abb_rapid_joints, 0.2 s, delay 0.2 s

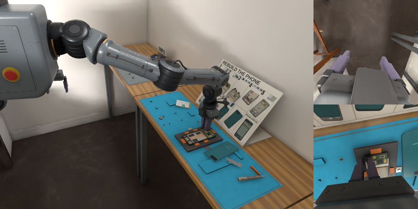R joints -54 60 53 54 -76 -11 -78, 54 -795 854, 0 0 -100, -96 -27 0, 16. L joints 22 -7 -41 87 26 -110 15, 463 -23 890, 0 0 -100, 0 -100 0, 94. Torso joints 475. Base. Camera -787 -369 1572, 82 -17 -55, -18 -98 3
T_ROB_R: MoveAbsJ [-54.3,59.5,52.8,53.9,-75.6,-10.6,-77.9], vmax, fine, tool0;
T_ROB_R: g_MoveTo 16.2;
T_ROB_L: MoveAbsJ [21.6,-7.1,-40.6,86.9,26.5,-109.8,15.2], vmax, fine, tool0;
T_ROB_L: g_MoveTo 94.0;
Set_torso [474.8];
Set_base [0.0,0.0,0.0];

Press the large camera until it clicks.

T_ROB_R: MoveAbsJ [-54.7,59.2,53.2,55.0,-75.4,-10.9,-77.8], vmax, fine, tool0;
T_ROB_R: g_MoveTo 16.3;
T_ROB_L: MoveAbsJ [21.6,-7.0,-40.6,87.1,26.5,-110.0,15.2], vmax, fine, tool0;
Set_torso [473.8];
Set_base [0.1,-0.1,0.0];
